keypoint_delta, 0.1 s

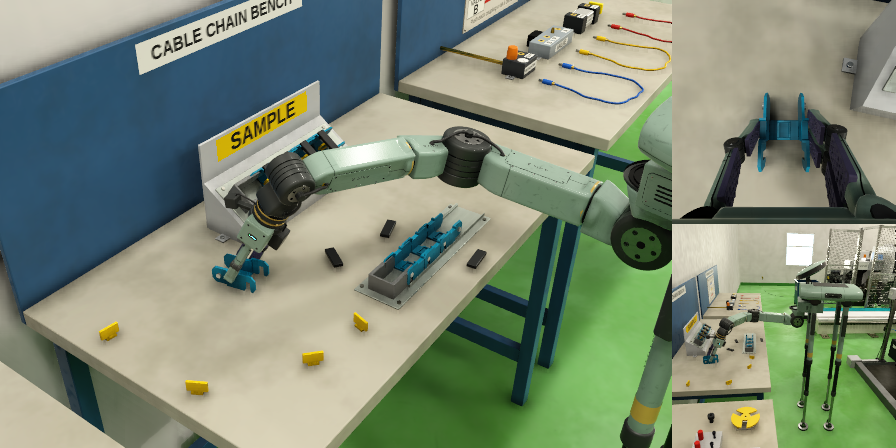R -184 893 1190, -43 88 18, 40 0 92, 57. Base. Camera 930, 0 56 83, 100 0 0

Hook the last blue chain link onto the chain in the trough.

R501494500504499511494499489 B500500500
